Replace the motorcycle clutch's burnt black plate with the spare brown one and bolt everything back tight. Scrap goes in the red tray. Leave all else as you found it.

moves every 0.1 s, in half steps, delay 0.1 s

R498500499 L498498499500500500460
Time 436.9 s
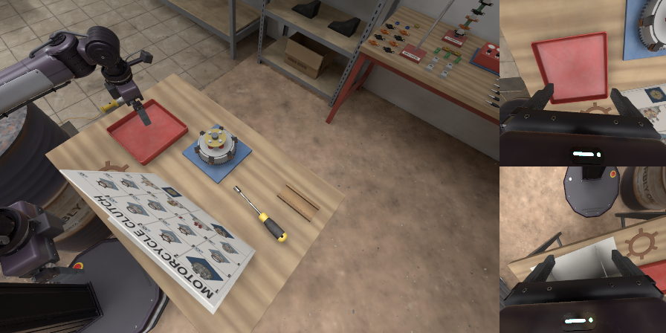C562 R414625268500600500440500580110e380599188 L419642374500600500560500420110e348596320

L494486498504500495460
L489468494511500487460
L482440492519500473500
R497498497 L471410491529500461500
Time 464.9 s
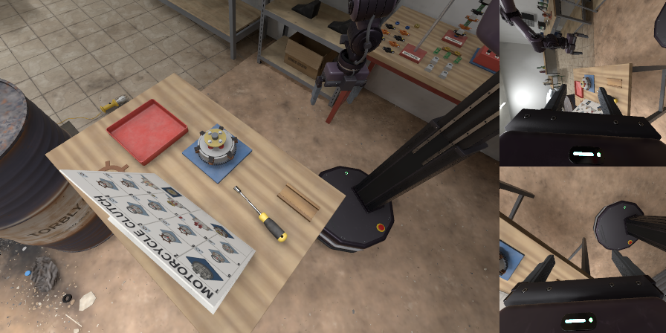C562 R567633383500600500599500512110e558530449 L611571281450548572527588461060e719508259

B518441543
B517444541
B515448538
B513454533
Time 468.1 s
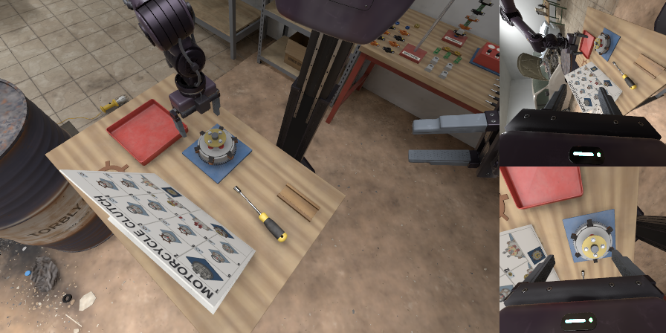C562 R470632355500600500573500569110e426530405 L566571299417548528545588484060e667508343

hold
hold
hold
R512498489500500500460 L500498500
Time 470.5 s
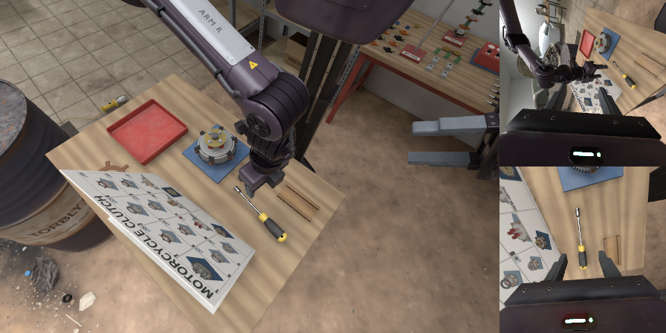C562 R513634307500600500575500566060e462537352 L566571298417548528545588484060e667509343

R496498505 L499498504
L499498504
hold
hold
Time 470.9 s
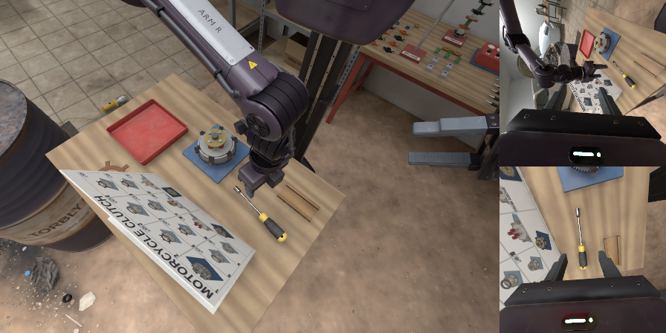C562 R513634307500600500575500566060e462537352 L566571298417548528545588485060e667509343

hold
R501504504 L499504502
R499516504e503512497 L499516504e500518494
R499532504e503530497 L499532504e499536496
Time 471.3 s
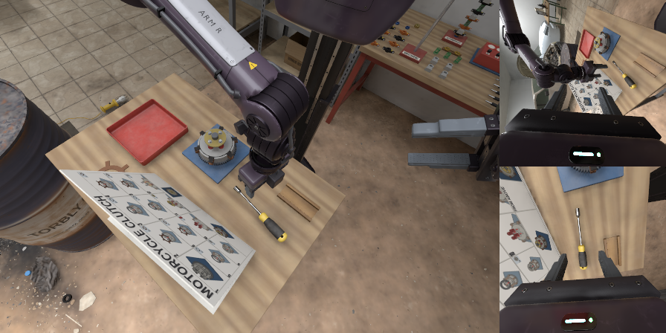C562 R513636307500600500575500566060e462538352 L566573298417548528545588484060e667510342

R499544502e503544499 L499544504e499548496
R499550502e505550497 L499550502e501550492
R499550502e504548499 L501548504e499546491
R501542503e503542499 L501540504e500540494
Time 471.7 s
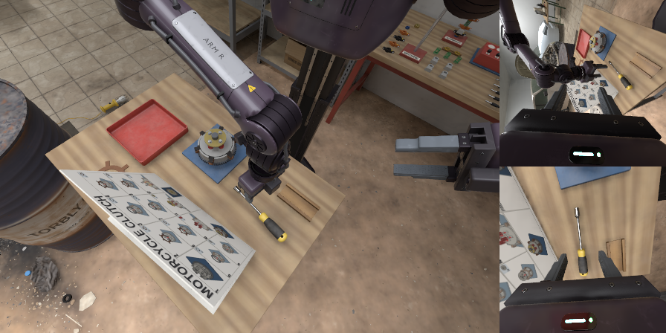C562 R513647307500600501575500566060e462548352 L566584298417548528545588485060e667520342

R501532504e503536499 L499532504e499538496
R499520504e500528500 L499520504e500536500
hold
hold
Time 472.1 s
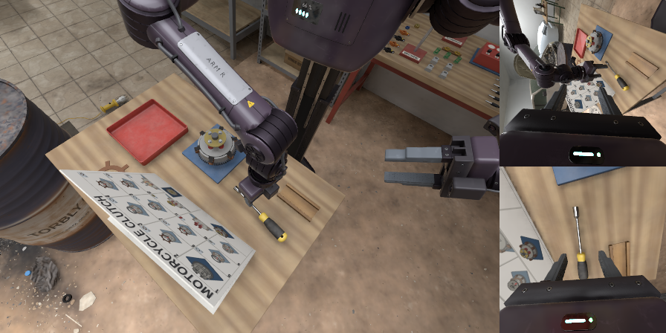C562 R513652307500600500575500566060e462553352 L566589298417548528545588485060e667526342

hold
hold
hold
R504512495
R509528484498498499500
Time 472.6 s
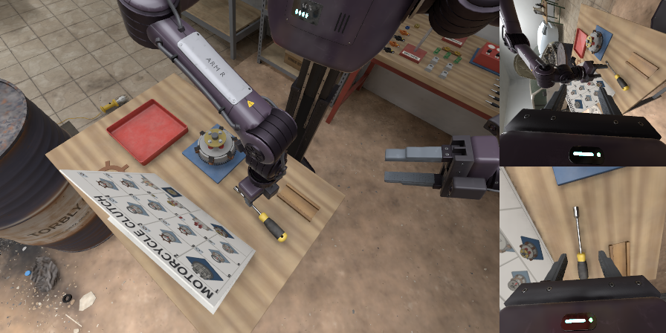C562 R513652307500600500575500566060e463554352 L566588298417548528545588485060e667526343

R517554472
R522572463500498500500
R518578470499498502500
R510572482497498501500
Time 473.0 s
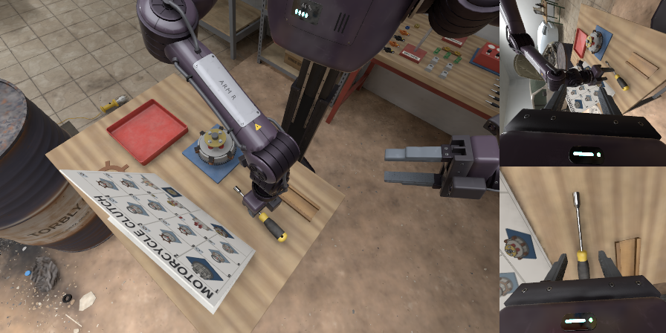C562 R517665300500600501574500567060e474563348 L566589298417548528545588485060e667526343

R504552495
R499530502498500499460
R497512503498500499460
R499502504500500500460
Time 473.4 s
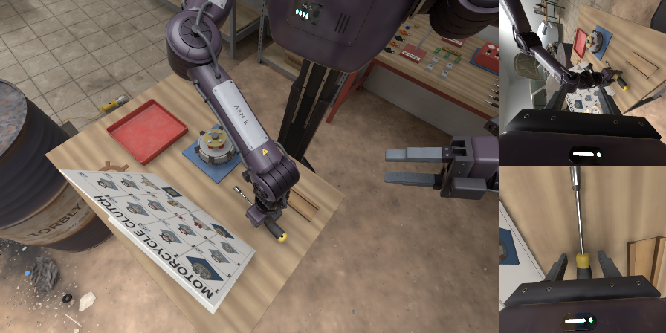C562 R518675298500600500574500567060e477568348 L566589298417548528545588484060e667526343

R501498503500500500460
R501498503500500500460
hold
R499496504
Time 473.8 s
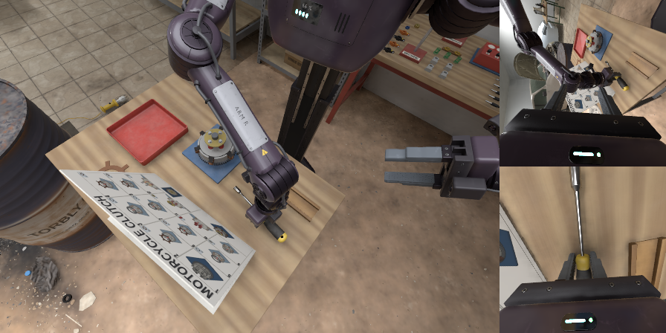C562 R518675298500600500574500568027e478568348 L566589298417548528545588485060e667526343

R499480504
R499454504498500499500e485470495
R499412510497494495500e458446501
R500376519495486488500e432430514 L498500506
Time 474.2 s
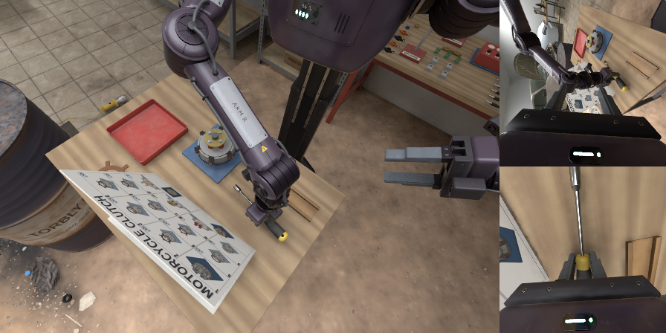C562 R518668299500600499573500568027e472561348 L566589298417548528545588485060e667526343

R498358531490474478500e407426535 L487506508
R498354546487464469500e390434561 L475514513
R499366554482458465500e390452580 L454528519
R501386557476454463500e399466594 L431544526
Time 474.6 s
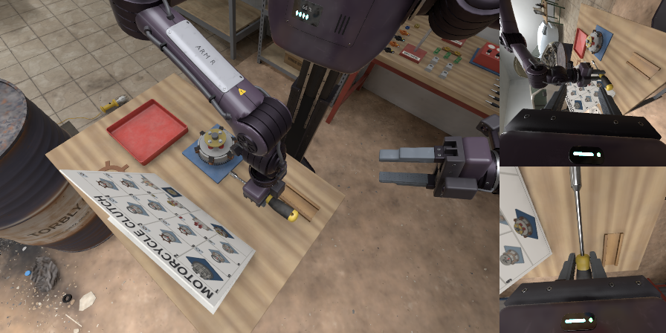C562 R518638306519598492557495582027e449547361 L562591299417548528545588484060e667529339

R501416549477460467500e421482588 L421554531
R500444534482472477500 L419554529
R503470518489484488500 L436544524
R502488507 L457530518
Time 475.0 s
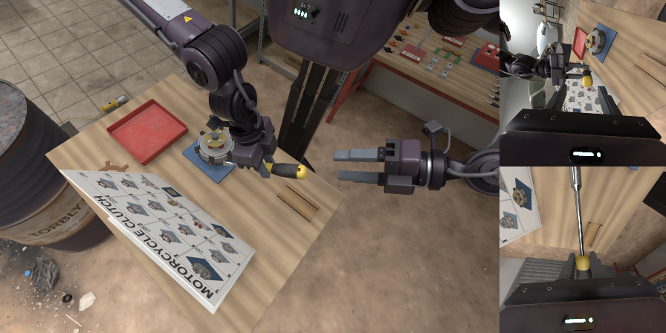C562 R517622314541590485533500594027e437544376 L545602306417548529545588485060e663539324

R501498504 L478516510
L492504506
hold
hold
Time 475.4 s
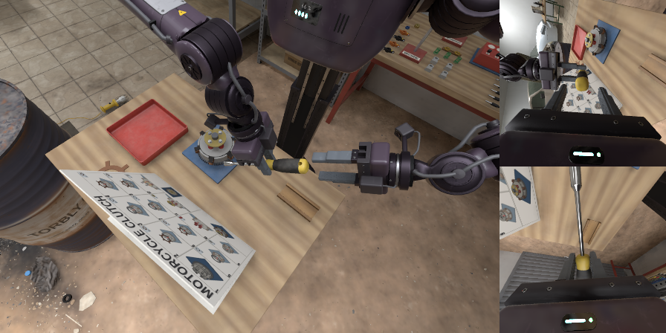C562 R518621315542590485532501595027e437544376 L541606307417548528545588485060e662541321

hold
hold
hold
R499498502 L499498502
hold
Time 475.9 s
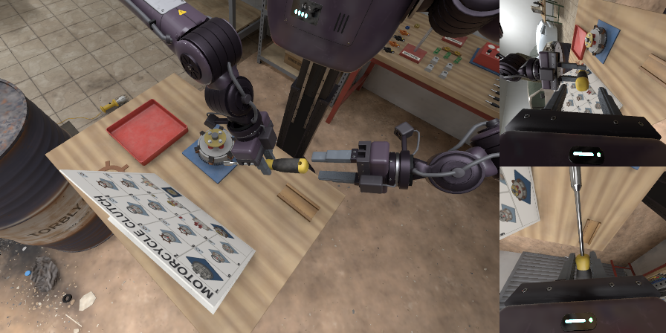C562 R518621315542590485532501595027e437544376 L540606307417548528545588485060e662541321

hold
L470516516498500499500
L441532527497498497500
L428542529
L429540526
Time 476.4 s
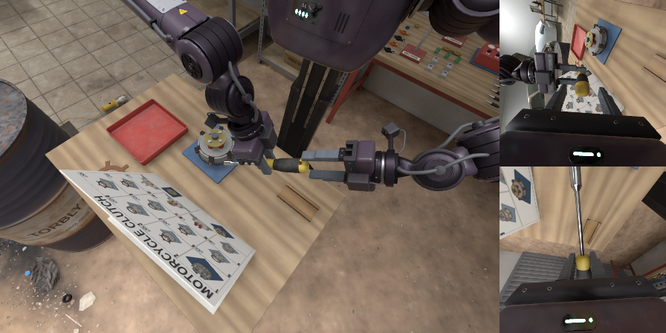C562 R518621315542590485532501595027e437544376 L534609309417549528546587484060e659546316

L443532522
R499498504 L463522518
L483510513
L496502507
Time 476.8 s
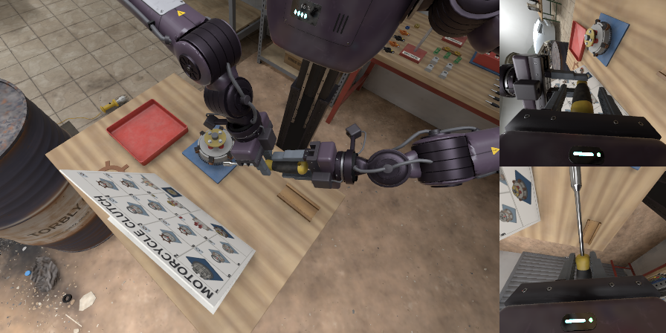C562 R517621314542590485532501595027e437544376 L521617314417549527547587484060e650559307

hold
L499498502500500500460
L499498502500500500460
L499498502500500500460
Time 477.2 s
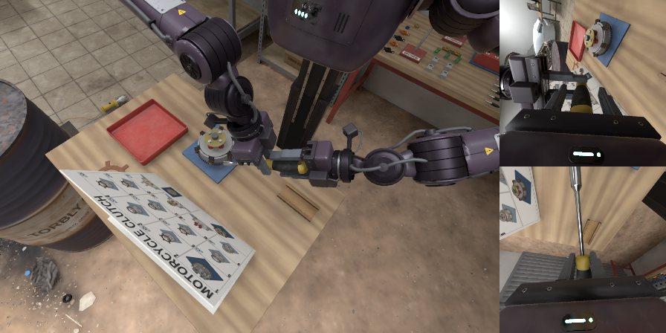C562 R518621314542590485532501595027e437544376 L521617314417549527547587484060e650559307

hold
R501498504 L499500504500500500460
L499500504500500500461
hold
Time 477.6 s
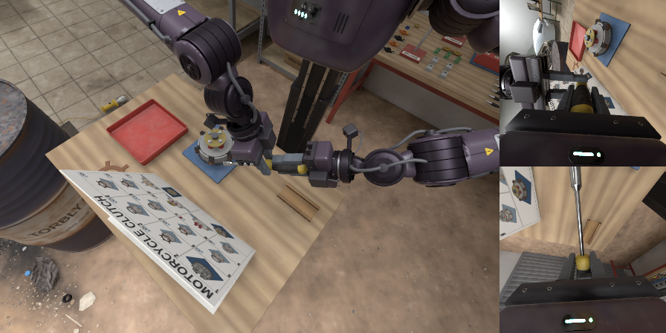C562 R518622315542590485532501595027e437544376 L521617314417549527546587484030e650559307

L499500502
hold
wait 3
B500498495
B499493480
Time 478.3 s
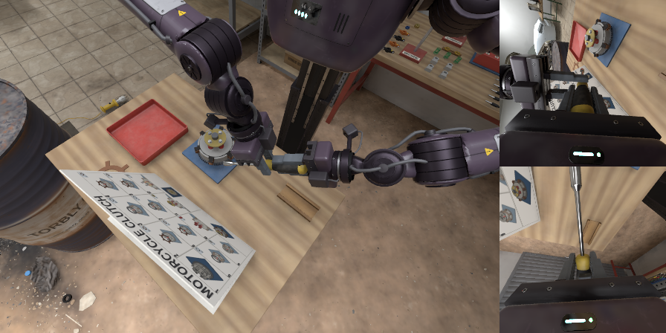C562 R518622314542590485532501595027e437544376 L521617314417549527546587484029e650559307

B498488463
B497484453
B497484453
B498488464
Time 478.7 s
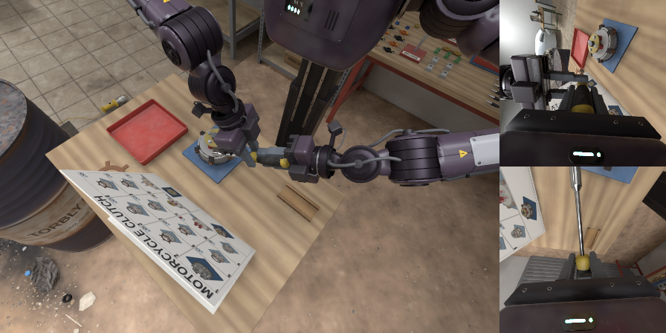C562 R504622323540590481543500590027e429544397 L507617322421549537544587479029e631559299

R506496502500500500500 B499494483
hold
hold
hold
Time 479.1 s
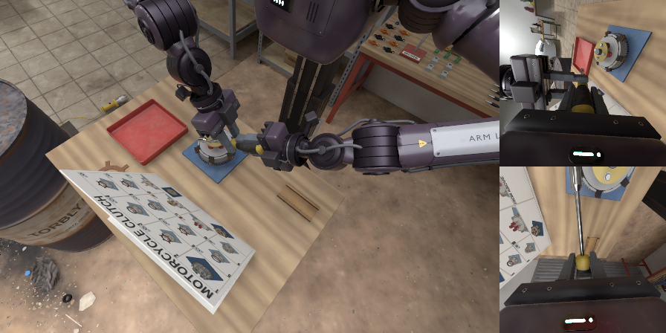C562 R498621328539589478547501588027e428544402 L501617327423549540543587477029e628559299

hold
hold
hold
hold
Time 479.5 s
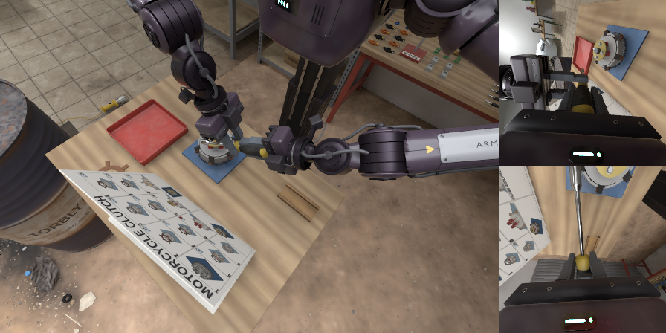C562 R498622328539590479547500588027e428544402 L501617326423549540543587477029e627559298

hold
hold
R501498503500500500533 L501498503500500500500
hold
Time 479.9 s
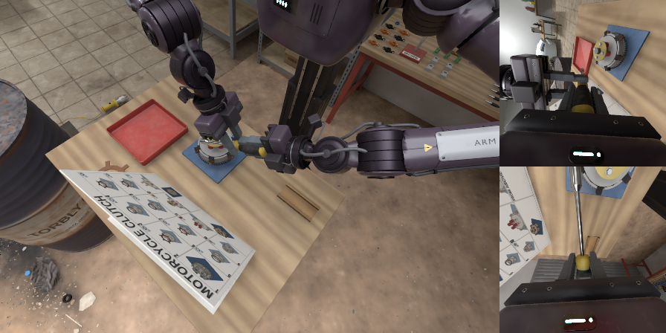C562 R499622328539590479547500588027e428544402 L502617326423549541543587477029e628559298

hold
hold
hold
hold
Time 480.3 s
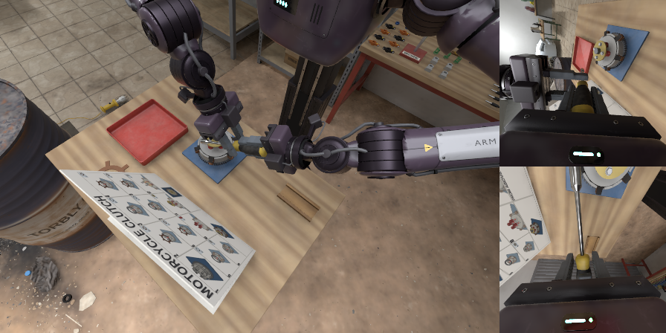C562 R498621328539590479547500588042e428544402 L502617326423549540544587477029e628559298

hold
hold
R499498504500500500540
R491482508500500500540
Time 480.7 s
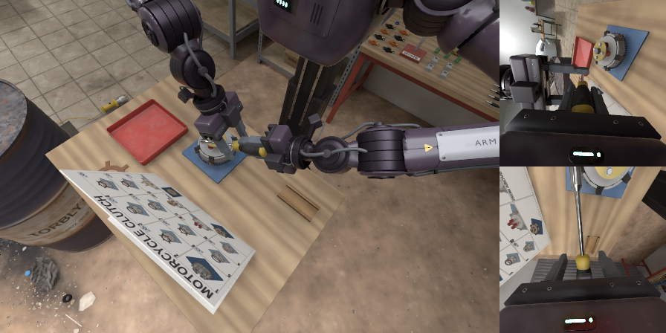C562 R498621328539590479547500588060e428544402 L502617326423549540543587477029e628559298

R483462513498498499540
R473450525491486501540
R463448537480470504540
R459470550466446508540
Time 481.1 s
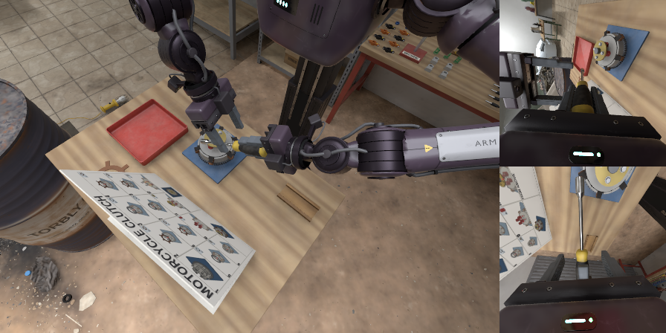C562 R494613331540589477540505591077e426541407 L502617326423549541543587477029e628559298

R463496557452428512500
R465512558445420514500e490510604
R467516559442420517500e498510606 L499498502497500501500
R467516557439422520500e506512607 L499494504487508502500
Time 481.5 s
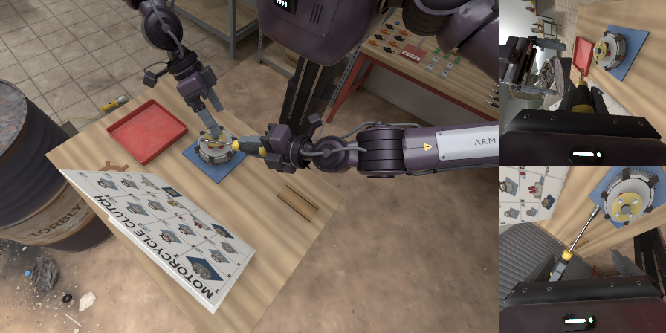C562 R485613343546583469487541590110e423541429 L501617327423549540543587477029e628559298

R467514557438424522500 L496488511470518503500
R467514559437424526500 L490480518448532504500
R467516559435426527500 L484474524431546507500
R465516558432430529500 L479472527422558507500
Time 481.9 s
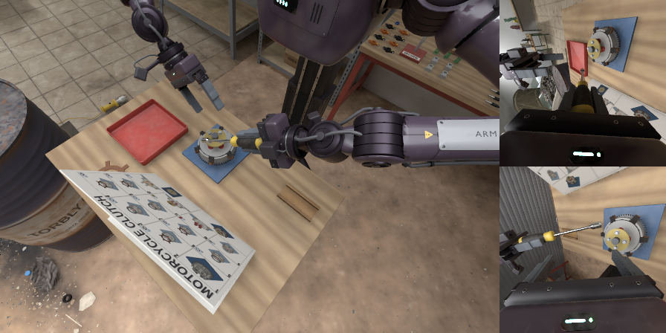C562 R477616357554573459433567532110e427545458 L499613330430561537530572438029e622560295

R465516558431432531500 L479474527423562505500
R468526555433436533500 L477476526430564503500
R470538547432440535500 L476478528435568500500
R473564540432442537500 L476480528439570499500e374476468
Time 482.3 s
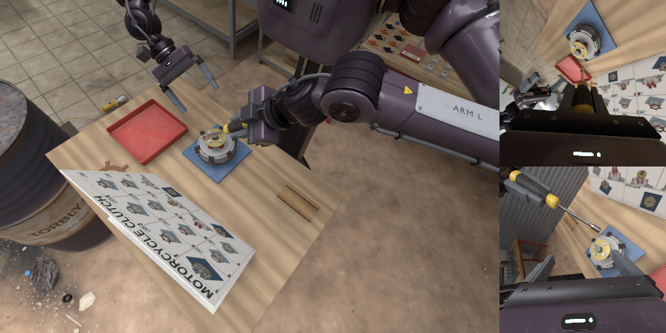C562 R469623368559564450419547464110e436547473 L494608336446579529487527404029e599561286

R474592529432444537500 L476482528442572498500e370458479
R482606517442456532500 L474484529445576495500e369426490
R490610505457470524500 L471486531448580492500e370394505
R497590497474482515500 L473488533453584489500e381368525
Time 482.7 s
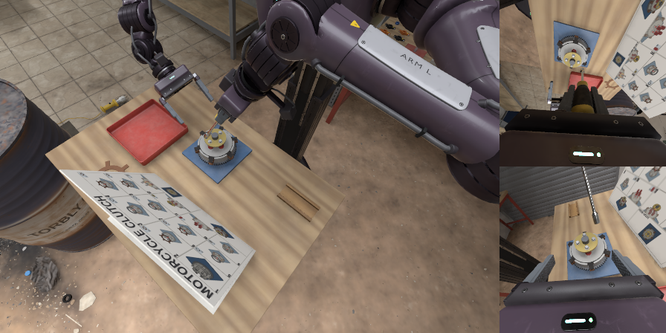C562 R465645372563555445432505427110e432552466 L487605342464591519435490425029e570545283

R503560490 L473490533457588489500e391372545
R507530492 L473492531463588486500e398390564
L473494531467590485500e400420575
L471496533472590483500e408434584
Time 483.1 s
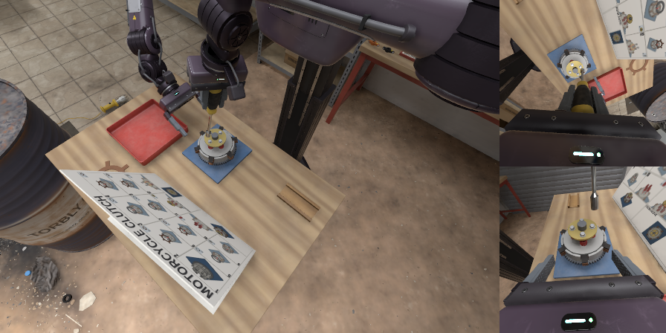C562 R465654371564554445434500424110e429555460 L480604349485598509402486487029e547521296

L471500531477584480500e417436595
L478508522486564485500
L488518511492538491500
L499516504497518497500
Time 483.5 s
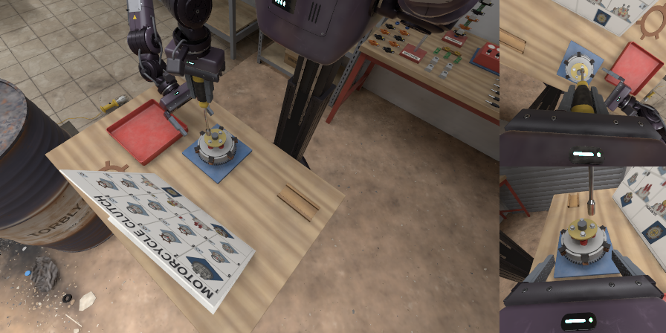C562 R465653371564554445434500425110e429555460 L475606354499600500407499536029e533512312

hold
hold
L504498501
hold
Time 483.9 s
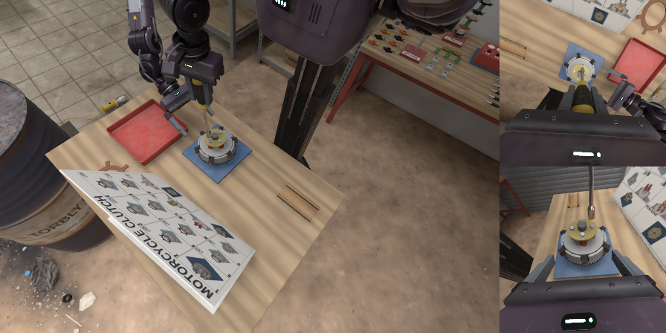C562 R465653371563554445434500425110e429555460 L475607354499600500407499538029e533513312

hold
hold
R504498499 L506498500
L506498500
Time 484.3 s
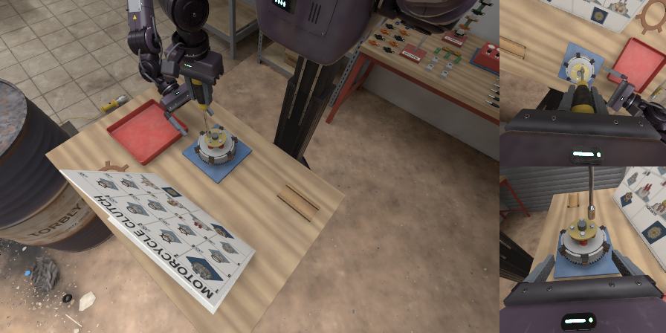C562 R465653371563554445434500425110e429555460 L475607354499600500407499538029e533513312

hold
hold
L503514499500512500500
L502526494500522500500
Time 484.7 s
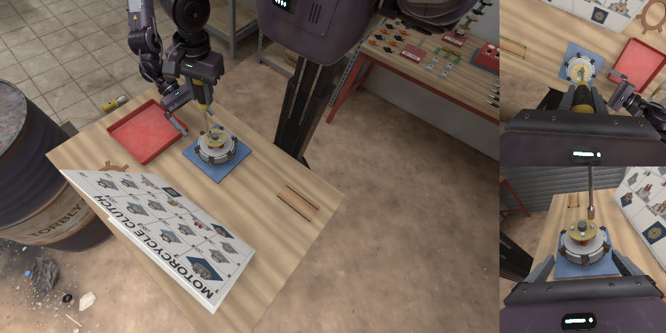C562 R465653371563554445434500425110e429555460 L475609354499600500409499541029e532513312

L502524494
L503514499
L504506501500490500500
L504502501500480500500
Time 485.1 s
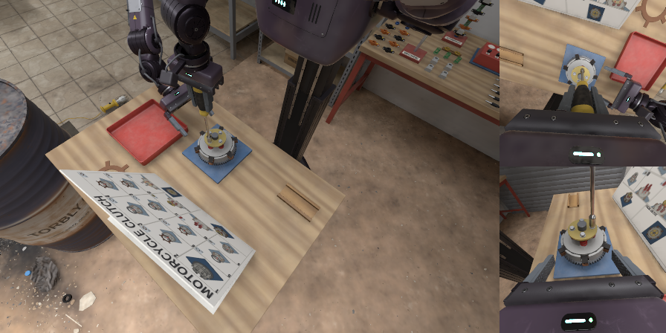C562 R465653371563554445434500425110e429555460 L475613353499600500410499544029e531515312

L504502499500476500500
L504504499500478500500
L504502499500486500500
hold
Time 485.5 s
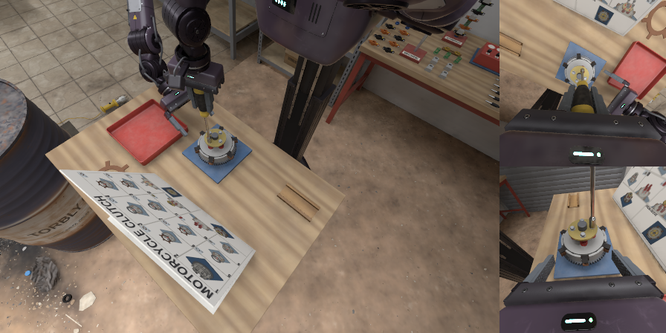C562 R465653371563554445434500425110e429555460 L475614353499600500405499531029e531516311

hold
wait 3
L506498500
hold
hold
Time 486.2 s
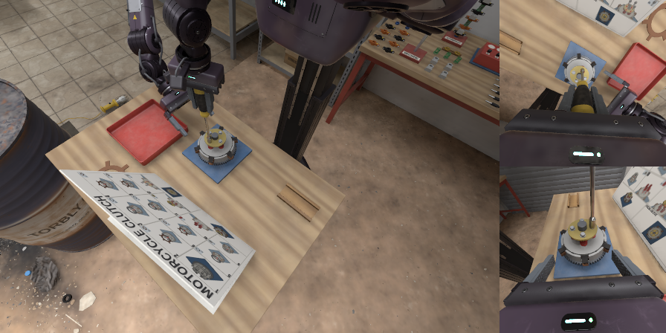C562 R465653371563554445434500425110e429555460 L475614353499600500405499530029e531517311

hold
L504498499501450498500
L505498497501402498500
L505498497503386499500e499510496
L507498498500384500500e497500503
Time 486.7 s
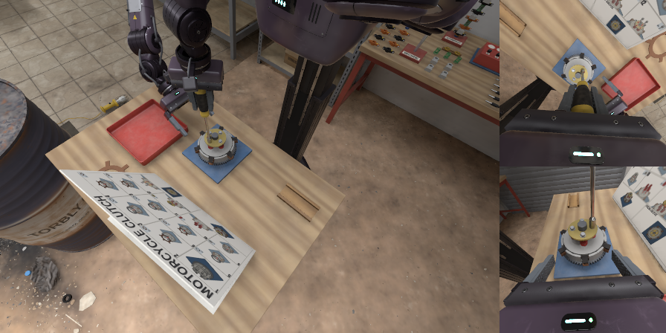C562 R465653371563554445434500425110e429555460 L475614353499600500400499494029e531520309

L506498502500384500500e496498505
L506498502501384498500e496494507
L504498501501384498500e496496507
L506498502499384497500e494502504
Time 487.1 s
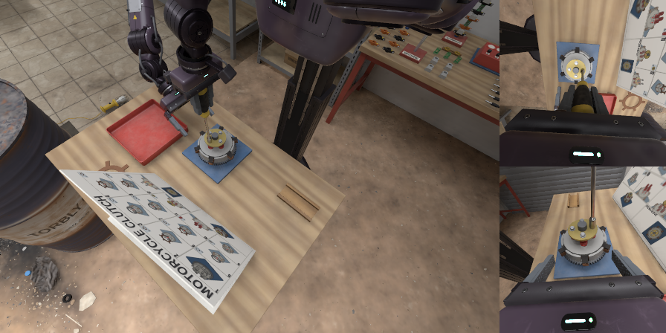C562 R465653371563554445434500425110e429555460 L475614353498600501441500419029e532519309

L506498502498384499500e495504503
L506498502500384500500e496496507
L504498499501384498500e496498507
L504498501501384498500e496496507
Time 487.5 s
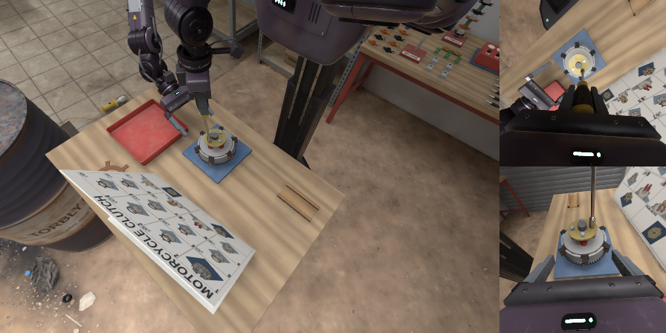C562 R465653371564554445434500425110e429555460 L475613353499600500536500407029e531519310

L504498501499384497500e493496508
L504498501499384497500e491502508
L504498499499384497500e494502504
L504498499499384497500e497500503
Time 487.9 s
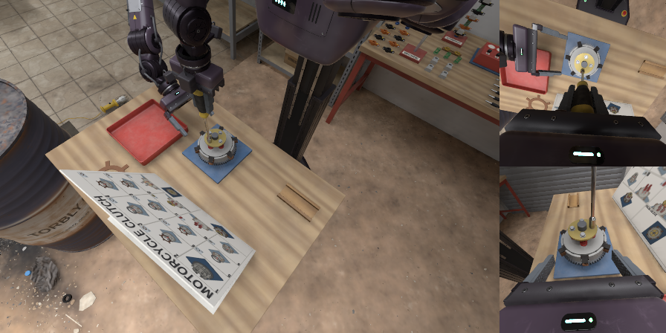C562 R465653371563554445434500425110e429555460 L475613354499600500595501468029e531519310

L504498499499384497500e496496507
L504498499499384497500e494502504
L504498499499384497500e496498505
L504498499501384498500e497502503
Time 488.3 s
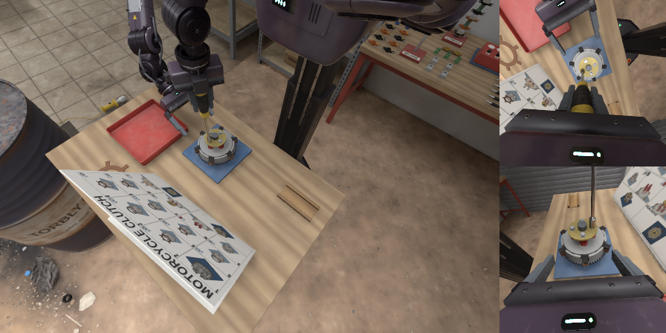C562 R465653371563554445434500425110e429555460 L475613354500600500590500543029e531519310

L504498499501386498500e497500503
L504498499501384498500e496508501
L504498499501384498500e496510499
L504496499501394498500e497504501
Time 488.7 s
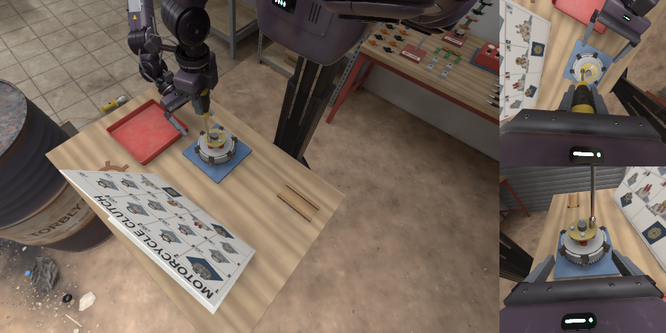C562 R465653371563554445434500425110e429555460 L475613353500600500524500597029e531519310

L506490500501440498500
L506482500501498498500
L506486502501556498500
L503494503500596500500e498470518
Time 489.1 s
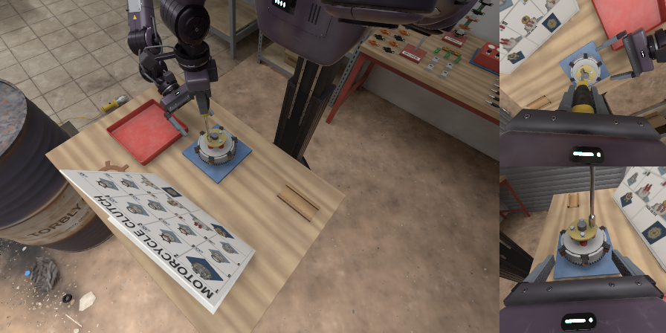C562 R465653371563554445434500425110e429555460 L475611353500600501486499599029e531518310

L502498501499610502500
L502498501499614502500
L504498501500614500500
L504498501500614500500
